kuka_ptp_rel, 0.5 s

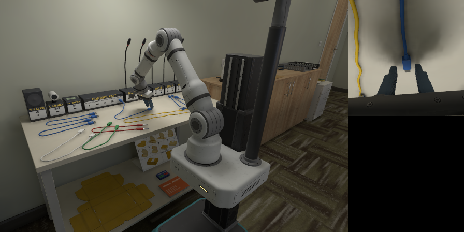R joints 91 36 96 -34 48 103, -45 -582 832, -42 -7 -90, 16 -99 1, 32. Torso joints 385. Base. Camera 662 507 1301, -60 -70 -38, -77 63 3

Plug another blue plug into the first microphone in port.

PTP_REL {A1 0.00, A2 1.32, A3 0.30, A4 -0.87, A5 -1.32, A6 1.26}
